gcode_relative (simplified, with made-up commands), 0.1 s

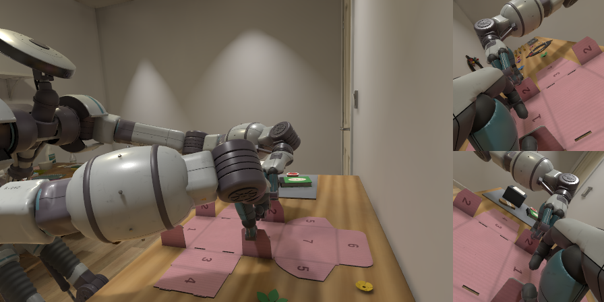R 886 -117 69, 2 31 -95, 2 95 31, 14, tips 24 34 131, 26 82 135, 9 54 93. L 888 47 61, -1 -32 -95, 3 95 -32, 19, tips 24 -29 133, 26 -82 135, 9 -54 93. Base. Camera 1033 -728 351, -32 93 -16, 95 32 -6

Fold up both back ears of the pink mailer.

T1 G91 G1 X0.4 Y5.1 Z-2.7 A2.3 B-0.1 C0.0 S12.7
T1 M100 (index) 0.2 -1.4 -0.1
T2 G91 G1 X0.1 Y-4.5 Z-2.5 A-2.3 B0.1 C-0.1 S16.2
T2 M100 (index) -0.2 1.4 0.0
